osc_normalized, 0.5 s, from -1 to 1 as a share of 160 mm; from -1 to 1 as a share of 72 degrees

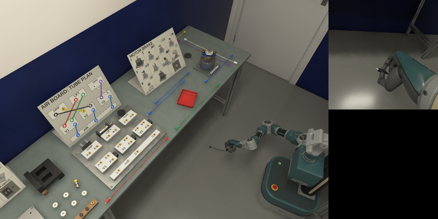R 551 -6 303, 29 40 -87, 81 -59 0, 2, tips 19 33 107, 19 54 109, 7 45 62, -10 43 56, -22 42 51. Base. Camera 584 1108 2100, 27 -56 -79, -90 -44 0

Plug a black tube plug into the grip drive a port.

[0.000, 0.000, 0.075, 0.000, 0.000, 0.000, 1.00, -0.006, -0.025, 0.013, -0.006, 0.019, 0.019, 0.000, 0.000, 0.000, 0.000, 0.000, 0.000, 0.000, 0.000, 0.000, 0.000, 0.000, 0.000]
